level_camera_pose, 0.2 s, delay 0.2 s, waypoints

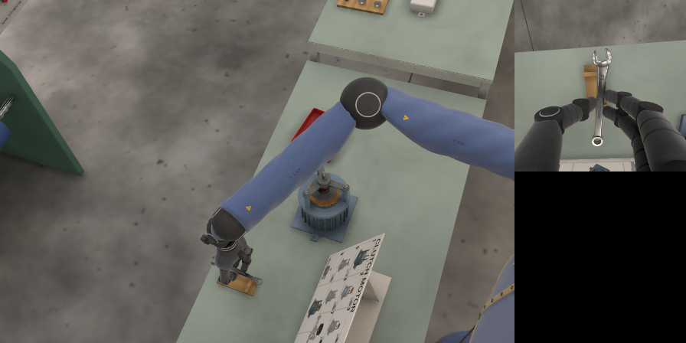R -231 1619 703, 1 100 0, 49 0 87, 8, tips 0 -16 176, 15 15 178, -15 14 178. Base. Camera 1700, -9 84 54, 99 11 0
R442905426501600500549500587008t500500500i500500500m500500500 B500500500

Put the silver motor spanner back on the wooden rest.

R440907424501600500540500592000t500513494i500488495m500488495
